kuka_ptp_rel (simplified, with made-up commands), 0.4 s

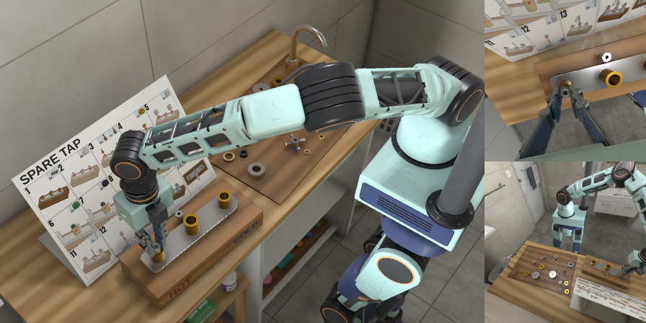R joints -78 59 -42 76 41 60 37, 385 484 130, 0 0 -100, -13 -99 0, 18. Torso joints 445. Base. Camera -144 858 1126, 40 -51 -76, -79 -61 -1

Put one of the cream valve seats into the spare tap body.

PTP_REL {A1 0.08, A2 0.20, A3 0.15, A4 0.01, A5 0.08, A6 -0.23, A7 -0.05}
GRIP(32.0)
